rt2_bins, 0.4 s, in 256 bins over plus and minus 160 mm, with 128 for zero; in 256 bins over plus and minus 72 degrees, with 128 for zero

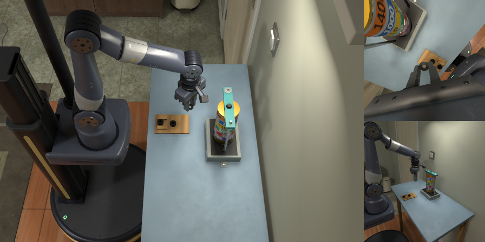R 416 36 184, 1 0 -100, -67 -75 -1, 23. Base. Camera 390 -737 1284, 0 54 -84, 100 2 1

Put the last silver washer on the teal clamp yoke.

0 169 92 181 128 128 123 219 128 128 128
